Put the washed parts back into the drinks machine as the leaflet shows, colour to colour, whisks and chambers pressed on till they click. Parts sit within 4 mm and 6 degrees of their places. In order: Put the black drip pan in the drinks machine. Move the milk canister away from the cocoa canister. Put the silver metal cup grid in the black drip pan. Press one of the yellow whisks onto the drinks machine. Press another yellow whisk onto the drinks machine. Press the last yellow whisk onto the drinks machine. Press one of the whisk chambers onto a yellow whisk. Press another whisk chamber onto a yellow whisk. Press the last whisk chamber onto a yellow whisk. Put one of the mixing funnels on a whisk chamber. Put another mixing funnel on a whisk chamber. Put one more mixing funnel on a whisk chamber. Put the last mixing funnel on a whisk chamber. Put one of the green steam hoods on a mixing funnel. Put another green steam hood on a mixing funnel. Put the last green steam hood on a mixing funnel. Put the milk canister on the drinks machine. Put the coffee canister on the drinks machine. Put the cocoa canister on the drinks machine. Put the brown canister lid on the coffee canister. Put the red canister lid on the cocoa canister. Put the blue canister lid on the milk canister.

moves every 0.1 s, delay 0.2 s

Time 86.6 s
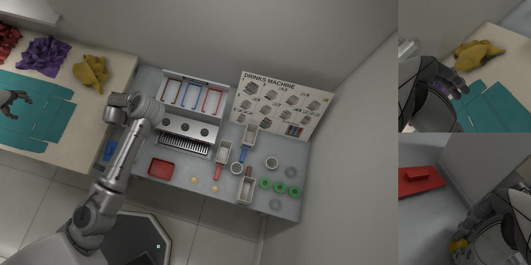C571 R429814370500600500598500521011t516536635i526561636m507566636r489544571e455701337 L309751362500600500460500408067t512491634i526408636m507407635r489456571e272713256

R500499499500500501500t501511497i499498498m500495498r500500498
Rt502514496i499498498m500494498r500500497
R500494499t501510497r500500497
R500485499t501509498r500500497
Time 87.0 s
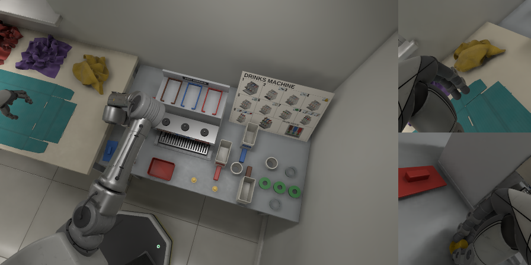C571 R429814370500600500598500521009t516537634i526560636m507566635r489544570e456701337 L309751362500600500460500408067t512491634i526408636m507407635r489456571e272713256

R500473499500501500500t500505499i499494498m500498500r500500497
R500461498500502500500t500507498i498493497r500500497
R500451498501503500500t500507498r500500497
R501445498500504499500t500509497i498493497m500498499r500501497
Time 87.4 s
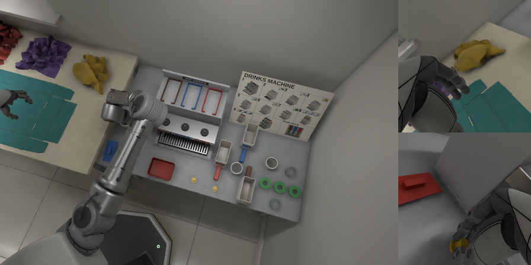C571 R429804370499600500598501520007t517539634i526561636m507563635r490544565e460696334 L309751362500600500460500408067t512491634i526408636m507407635r489456571e272713256

R503442498500505499500t500510497i498492497r500501497
R507442497500506500500t500510497m500498499e518481483
R514446494500506500500t500510497i498491497r500501498e522484480
R523452491500506500500t500510497e526489477
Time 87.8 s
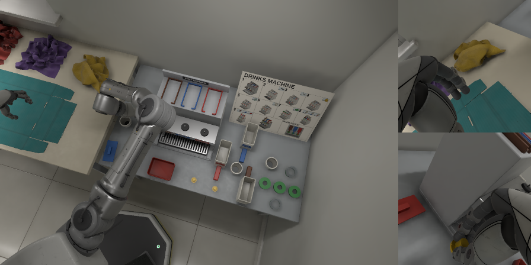C571 R430782369499600501599501513007t517539634i526562636m507562634r489545562e469688327 L309751362500600500460500408067t512491634i526408636m507407635r489456571e272713256

R534462488499506499500t500510497r499501499
R544473485499506499500t500510497r499501499
R549483483500505499500t500510497
R550490483500505500500t500510497
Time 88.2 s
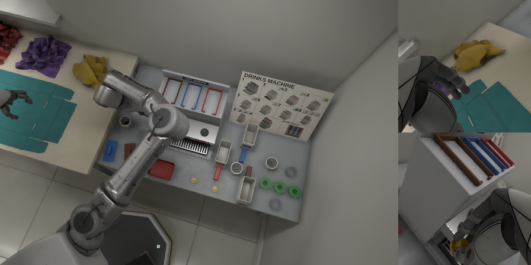C571 R443766365499600500600501505007t517539634i526562636m507562634r489546560e482686315 L309751362500600500460500408067t512491634i526408636m507407635r489456571e272713256

R542498485500504500500t500510497
R530505489500503499500t500510497
R516511493t500510497
R506513497500501499500t500510497
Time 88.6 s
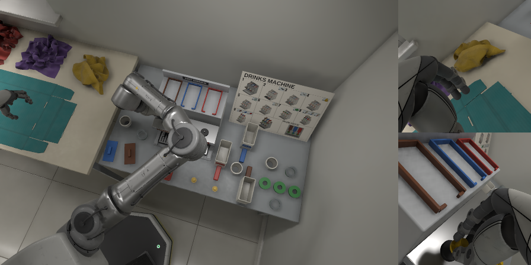C571 R461765359499600501600501499007t517539634i526562636m507562634r488546560e494688302 L309751362500600500460500408067t512491634i526408636m507407635r489456571e272713256

R501511499t499510497
R500505499t499510497
Rt499510497
R500499498t499510497
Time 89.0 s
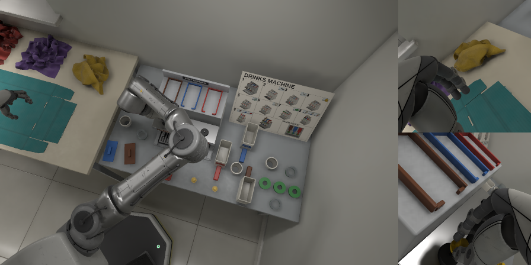C571 R462769359500600500600500498007t517539634i526562636m507562634r488546560e493688302 L309752362500600500460500408067t512491634i526408636m507407635r489456571e272713256

Rt499510497
R499501498501500499500t499510497
R496503498502500497500t499510497
R496505498502500496500t499510497
R497505498t499510497
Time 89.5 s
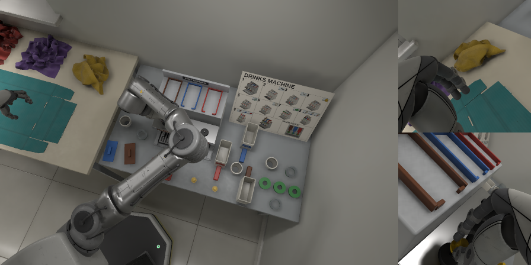C571 R462770359500600501600500498007t517539634i526562636m507562634r488546560e493688303 L309751362500600500460500408067t512491634i526408636m507407635r489456571e272713256

R499505498t499510497
R500505499t499510497
R500504499t499509497
Rt499509497m500498499
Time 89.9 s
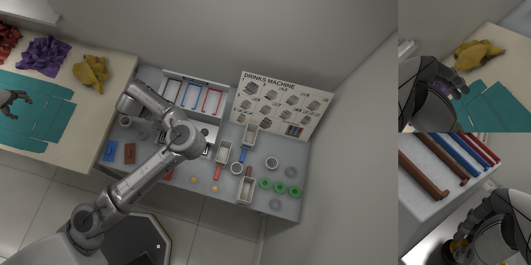C571 R461772359504600503600496498006t517539634i526562636m507562634r488546560e491688305 L309751362500600500460500408067t512491634i526408636m507407635r489456571e272713256

Rt498509497i499492497
Rt498509497
Rt498509497
R500504498t498510497
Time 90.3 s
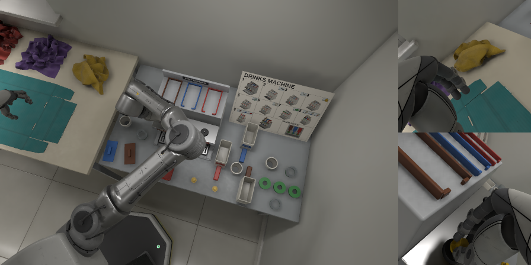C571 R461773359504600503600496498006t517539634i526561636m507562634r488546560e491688306 L309751362500600500460500408067t512491634i526408636m507407635r489456571e272713256

R500507498t498510497
R500510499t498509497
R500511499t498509497i498493498
R500514499t501510497m500497500
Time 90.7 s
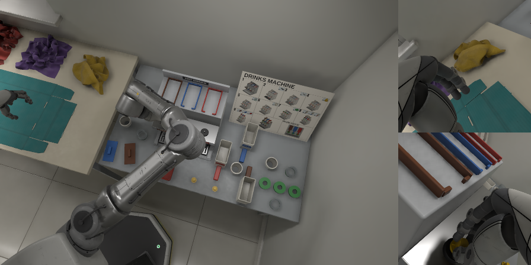C571 R461774359504600503600496498006t517539634i527561636m507562634r488546560e491688306 L309751362500600500460500408067t512491634i526408636m507407635r489456571e272713256

R501517499
R501515499
hold
R501513499
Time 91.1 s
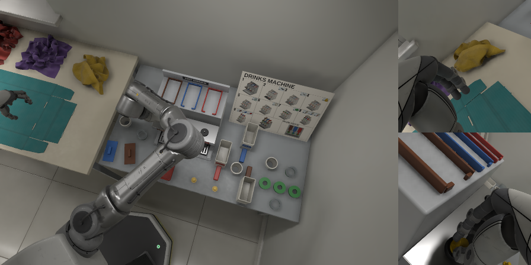C571 R461775359505600504600495498006t517539634i526561636m507562633r488546560e490688307 L309751362500600501460501408067t512491634i526408636m507407635r489456571e272713256

R501508499
R501503499
R500498499
R500496498
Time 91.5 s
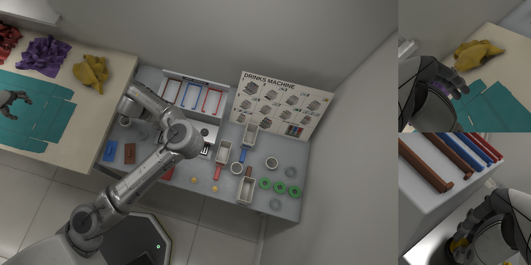C571 R461775359504600503600496498006t517539634i526561636m507562633r488546560e490688306 L309752362500600500460500408067t512491634i526408636m507407635r489456571e272714256

R500496498
hold
hold
hold
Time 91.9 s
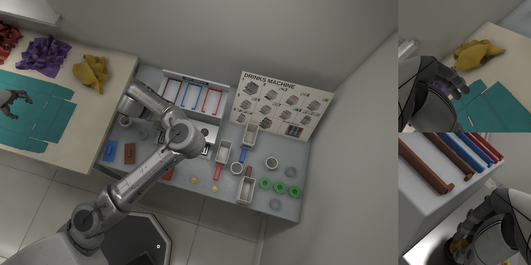C571 R461775359504600502600496498006t517538634i526561636m507561634r488546560e491688306 L309751363500600500460500408067t512491634i526408636m507407635r489456571e272713256

hold
Rt500506498i499497499m500499499
Rt500501500i500501500m500499500
Rt500499500m500501500
hold
Rt500499500i500501500m500502500
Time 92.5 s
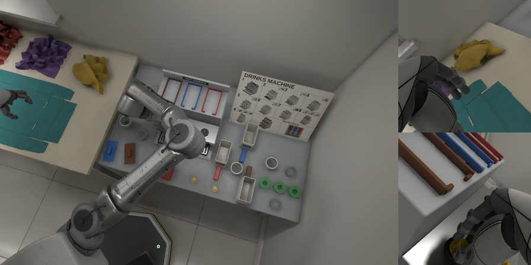C571 R461774359504600503600496498008t516537634i526562636m507562635r488546560e491688306 L309751362500600500460500408067t512491634i526408636m507407635r489456571e272713256

hold
Rt499495499i500505499m500505500r500500501
Rt499494499i499509499m500507500r500498505
Rt499495500i499507500r501497507
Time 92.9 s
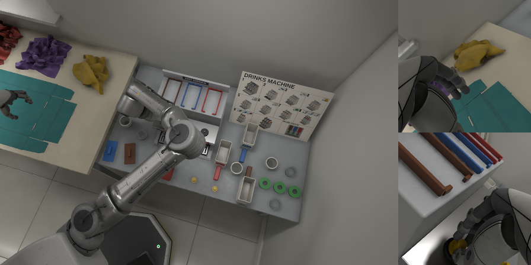C571 R461774359504600503600496498013t516535634i526564636m507565635r488546560e491688306 L309751362500600500460500408067t512491634i526408636m507407635r489456571e272713256

Rr501497507
R500496499r500499506
R500490499r500500504
R499482499
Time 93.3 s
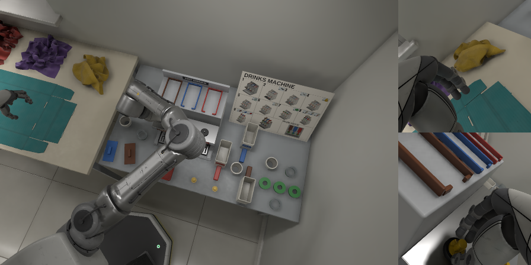C571 R461774359504600503600496498024t515530634i525571636m507571635r489543568e491688306 L309751362500600500460500408067t512491634i526408636m507407635r489456571e272713256

R496476498r500500501
R488478498
R477486499
R465494499500500501500
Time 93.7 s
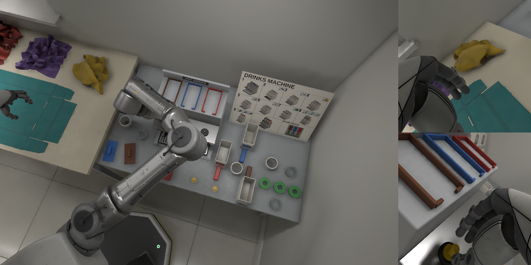C571 R459766359504600503600496498024t515530634i525571636m507571635r489543571e492687304 L309751362500600500460500408067t512491634i526408636m507407635r489456571e272713256

R454500499
R448503499499500501500e465494535
R446504499e459493536
R446503499499500502500e458494533
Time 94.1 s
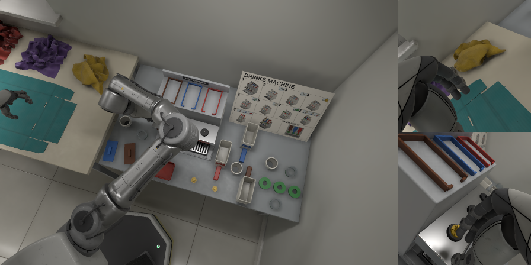C571 R442765359503600502600497498024t515530634i525571636m507571635r489543571e482686315 L309751362500600500460500408067t512491634i526408636m507407635r489456571e272713256

R447503497e456497531
R449502497499500502500e456498528
R451502498
R457502499
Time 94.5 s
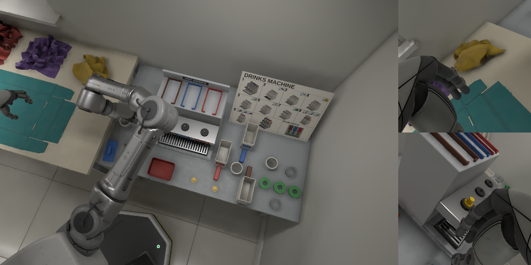C571 R420767359502600501600498498024t515530634i525571636m507571635r489543571e465684328 L309751362500600500460500408067t512491634i526408636m507407635r489456571e272713256

R464501499
R472500498
R479500498499500502500
R488499498
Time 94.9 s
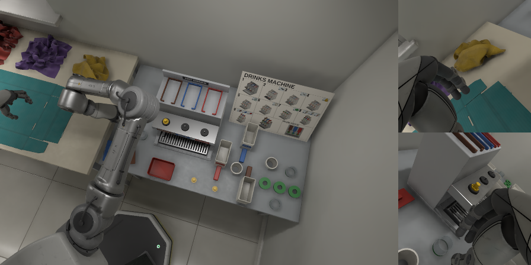C571 R404768359501600501600499498024t515530634i525571636m507571635r489543571e451684334 L309751362500600500460500408067t512491634i526408636m507407635r489456571e272713256

R495499499
hold
hold
hold
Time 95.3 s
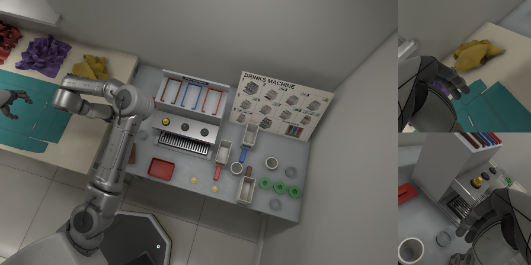C571 R401768359499600500600501498024t515530634i525571636m507571635r489543571e449684335 L309751362500600500460500408067t512491634i526408636m507407635r489456571e272713256

R500497498 L500498498
R500493498e496493501 L500493498e503495502
R500486498e496486501 L500486498e503488502
R500479499e496481502 L500479498e503481502
R500474498e497479501 L500474498e503478502
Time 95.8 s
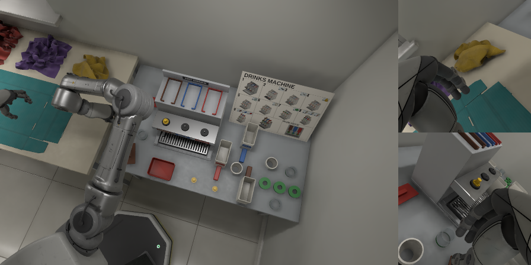C571 R401766359499600500600501498024t515530634i525571636m507571635r489543571e449683335 L309750362500600500460500408067t512491634i526408636m507407635r489456571e272712256

R500472499e498478501 L500472498e504477502
R500473498e498478501 L500474498e503477502
R500475499e497478501 L500475498e503477502
R500478499e496480502 L500477498e503479502
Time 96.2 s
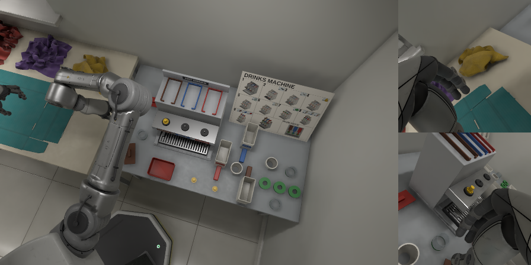C571 R401756359499600500600501498024t515530634i525571636m507571635r489543571e449674335 L309739362500600500460500408067t512491634i526408636m507407635r489456571e272703256

R500477498e497480502 L500477498e503479502
R500477498e497479502 L500477498e503478502
R500475498e496478501 L500476498e503478502
R500478498e496480502 L500479498e503481502
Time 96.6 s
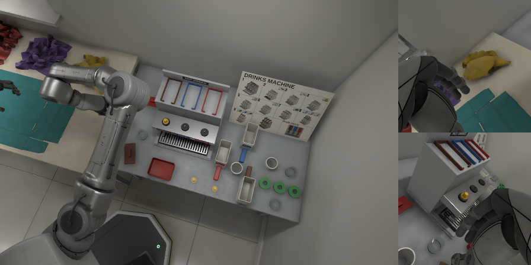C571 R401746358499600500600501498024t515530634i525571636m507571635r489543571e450663335 L309729362500600500460500408067t512491634i526408636m507407635r489456571e272691256

R499478498e496480502 L500478498e504480502
R500478499e496479502 L500477498e503479502
R500477499e497479502 L500476498e503478502
R500479498e496480502 L500480498e503480502
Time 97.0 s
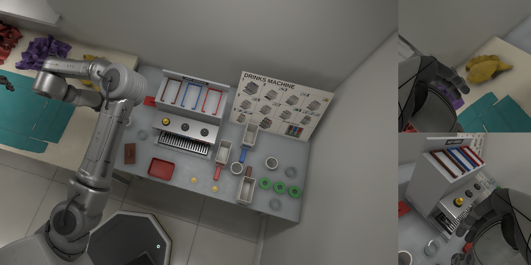C571 R401737358499600500600501498024t515530634i525571636m507571635r489543571e449654335 L309720362500600500460500408067t512491634i526408636m507407635r489456571e272683256

R500485498e495483503 L500485498e503484502
R500492499
R500497499
hold
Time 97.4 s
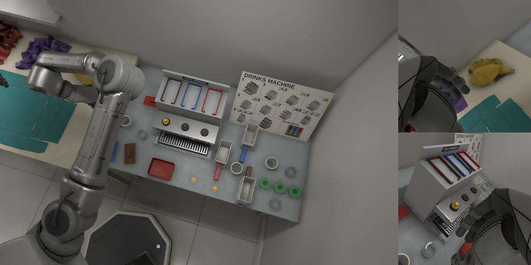C571 R401731358499600500600501498024t515530634i525571636m507571635r489543571e449646335 L309714362500600500460500408067t512491634i526408636m507407635r489456571e272676256

hold
hold
hold
B500499497
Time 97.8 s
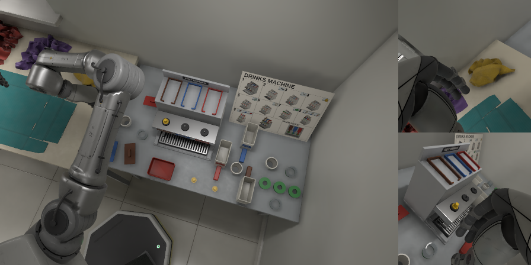C571 R401731359499600500600501498024t515530634i525571636m507571635r489543571e449647335 L309714362500600500460500408067t512491634i526408636m507407635r489456571e272676256

B502498491
B503496482
B504494473
B505492465
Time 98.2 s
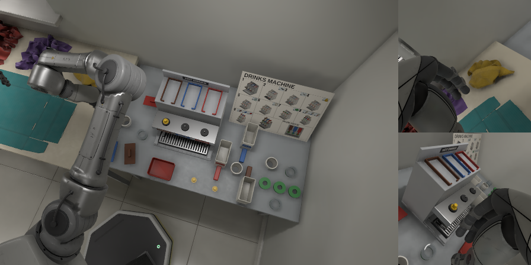C571 R405730359499600500600501496024t515530634i525571636m507571635r489543571e453647335 L313714365500600500458500409067t512491634i526408636m507407635r489456571e273676260

B507491457
B508489449
B509487442
B509486436
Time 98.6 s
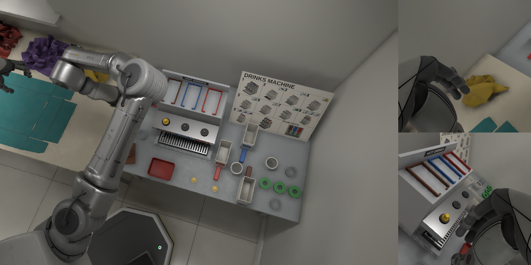C571 R423731360499600500599501486024t515530634i525571636m507571635r489543571e465647332 L332714375500600500449500414067t512491634i526408636m507407635r489456571e280676272

B510485431
B511483426
B512482421
B512482418
